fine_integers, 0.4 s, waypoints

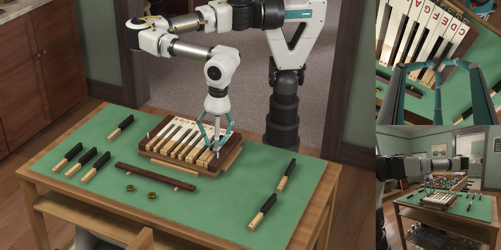R 441 -333 73, -3 -5 -100, 52 85 -6, 32, tips 0 -21 199, 21 10 199, -21 10 199. Base. Camera 1845 -456 1072, -84 2 -54, 4 100 -3
44082,-33300,7314,-8409,-30122,856,3222,0,-2081,19938,2072,1044,19903,-2110,1040,19909,0,0,0

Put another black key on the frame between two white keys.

44123,-33288,8918,-8265,-30086,932,2929,0,-2049,19944,1795,1004,19941,-1841,1013,19948,-12,-52,9
